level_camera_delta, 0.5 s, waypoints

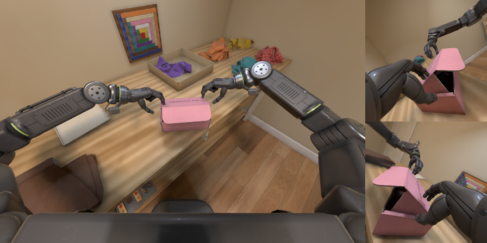R 116 358 405, -45 88 -11, -87 -41 28, 44, tips 13 12 105, 20 68 105, 5 68 105, -8 34 55, -18 33 48. L -103 355 351, 49 87 3, -74 43 -51, 45, tips 12 -11 104, 20 -68 105, 6 -68 105, -8 -34 55, -18 -33 50. Base. Head 0 52. Camera 1280, 0 79 61, 100 0 0

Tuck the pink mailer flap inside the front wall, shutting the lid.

R486535579508499468501t500499500i500500500m501499500r500500501l500500502 L546420479498467528499t500499500i500500500m499500500r500500500l500500500 B500500500
